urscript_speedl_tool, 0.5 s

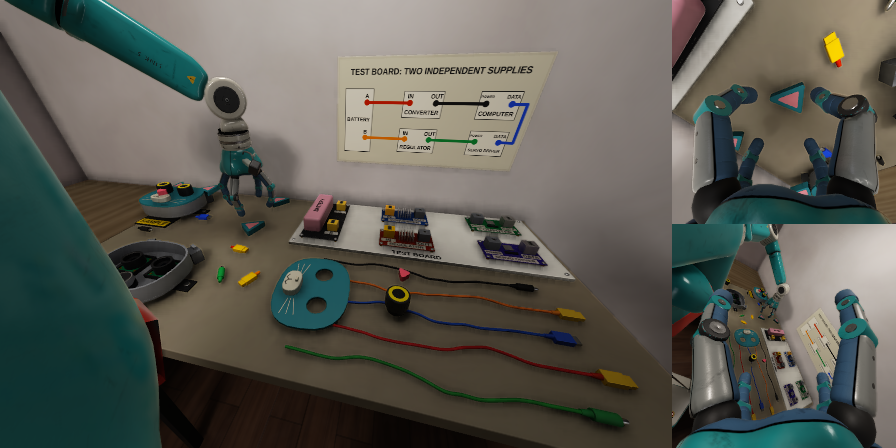R 230 -144 -21, -67 18 72, 74 11 67, 126, tips 0 -73 123, 72 0 123, 0 72 123, -72 0 123. L -203 233 485, 1 100 4, -13 4 -99, 77, tips 0 45 124, 45 0 123, 0 -45 123, -45 0 123. Base. Head 46 31. Camera 309, 0 52 85, 100 0 0

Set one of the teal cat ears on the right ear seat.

speedl(in_tool([0.000, 0.000, 0.000, 0.00, 0.00, 0.00]), a=5) # right
rq_move(0) # right
set_thumb([0.000, 0.000, 0.000]) # right
set_index([0.000, 0.000, 0.000]) # right
set_middle([0.000, 0.000, 0.000]) # right
set_ring([0.000, 0.000, 0.000]) # right
speedl(in_tool([0.004, -0.001, 0.031, -0.06, 0.00, 0.01]), a=5) # left
rq_move(99) # left
set_thumb([0.000, 0.000, 0.000]) # left
set_index([0.000, 0.000, 0.000]) # left
set_middle([0.000, 0.000, 0.000]) # left
set_ring([0.000, 0.000, 0.000]) # left
set_base([0.000, 0.000, 0.000])
set_head([0.00, 0.00])
